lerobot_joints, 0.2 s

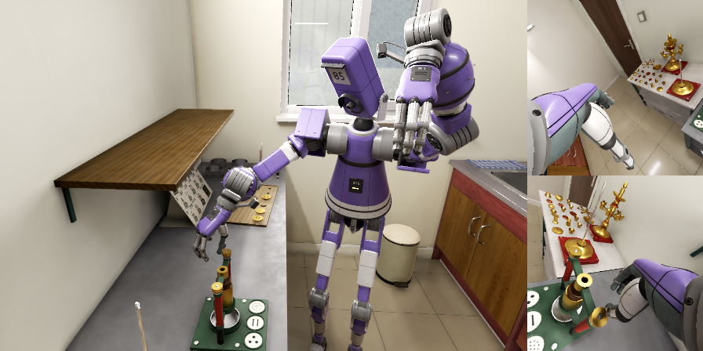R joints 63 41 -25 97 24 -94 48, 579 -332 219, 1 0 -100, 86 -50 1, 30, tips 18 30 122, 24 74 125, 6 75 126, -10 40 66. L joints 131 12 -42 54 48 -112 26, 587 121 620, 0 0 -100, -100 0 0, 96, tips 15 12 123, 21 -106 124, 4 -106 125, -13 -107 122. Torso joints 472. Base. Camera 1231 105 783, -85 -36 -38, -39 92 0
{"right_j1.pos": 62.9, "right_j2.pos": 41.0, "right_j3.pos": -25.3, "right_j4.pos": 96.6, "right_j5.pos": 24.5, "right_j6.pos": -93.7, "right_j7.pos": 48.1, "right_grip.pos": 31, "right_thumb_x.pos": 17.9, "right_thumb_y.pos": 29.8, "right_thumb_z.pos": 122.4, "right_index_x.pos": 23.6, "right_index_y.pos": 74.5, "right_index_z.pos": 125.0, "right_middle_x.pos": 6.0, "right_middle_y.pos": 75.1, "right_middle_z.pos": 125.5, "right_ring_x.pos": -9.7, "right_ring_y.pos": 40.4, "right_ring_z.pos": 66.0, "left_j1.pos": 131.2, "left_j2.pos": 11.9, "left_j3.pos": -41.7, "left_j4.pos": 54.1, "left_j5.pos": 47.6, "left_j6.pos": -112.5, "left_j7.pos": 26.2, "left_grip.pos": 100, "left_thumb_x.pos": 15.1, "left_thumb_y.pos": 12.0, "left_thumb_z.pos": 123.1, "left_index_x.pos": 21.1, "left_index_y.pos": -105.7, "left_index_z.pos": 124.2, "left_middle_x.pos": 4.0, "left_middle_y.pos": -106.2, "left_middle_z.pos": 125.3, "left_ring_x.pos": -12.5, "left_ring_y.pos": -106.9, "left_ring_z.pos": 121.5, "t1.pos": 472.0, "forward.pos": 0.0, "left.pos": 0.0, "turn_left.pos": 0.0}

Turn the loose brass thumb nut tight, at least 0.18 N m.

{"right_j1.pos": 61.2, "right_j2.pos": 41.8, "right_j3.pos": -25.4, "right_j4.pos": 100.8, "right_j5.pos": 24.8, "right_j6.pos": -95.8, "right_j7.pos": 50.0, "right_grip.pos": 42, "right_thumb_x.pos": 9.9, "right_thumb_y.pos": 18.8, "right_thumb_z.pos": 124.4, "right_index_x.pos": 23.6, "right_index_y.pos": 74.5, "right_index_z.pos": 125.0, "right_middle_x.pos": 6.0, "right_middle_y.pos": 74.8, "right_middle_z.pos": 125.5, "right_ring_x.pos": -9.7, "right_ring_y.pos": 40.6, "right_ring_z.pos": 65.9, "left_j1.pos": 131.3, "left_j2.pos": 12.0, "left_j3.pos": -41.7, "left_j4.pos": 54.0, "left_j5.pos": 47.6, "left_j6.pos": -112.4, "left_j7.pos": 26.1, "left_grip.pos": 100, "left_thumb_x.pos": 15.1, "left_thumb_y.pos": 12.0, "left_thumb_z.pos": 123.1, "left_index_x.pos": 21.1, "left_index_y.pos": -105.7, "left_index_z.pos": 124.2, "left_middle_x.pos": 4.0, "left_middle_y.pos": -106.2, "left_middle_z.pos": 125.3, "left_ring_x.pos": -12.5, "left_ring_y.pos": -106.9, "left_ring_z.pos": 121.5, "t1.pos": 471.7, "forward.pos": -0.1, "left.pos": 0.1, "turn_left.pos": 0.0}
